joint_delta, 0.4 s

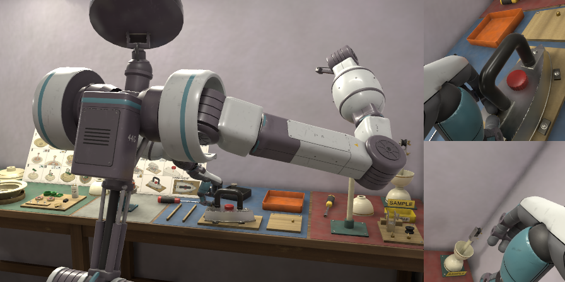R joints 68 62 -18 105 34 -84 40, 763 -561 484, 34 -17 -93, 83 -41 37, 46, tips 22 25 153, 34 91 155, 9 91 154. L joints 100 36 -110 115 34 -55 74, 624 -10 63, 0 0 -100, -89 45 0, 0, tips 24 -45 134, 28 -68 136, 9 -55 79. Torso joints 507. Base. Camera -988 -625 677, 92 35 -20, 35 -93 0

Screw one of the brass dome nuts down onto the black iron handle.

R501500500498500501499499t500500500i500500499m500500500 L461465541505473307701500t500501500i500498500m500501501 B500500500
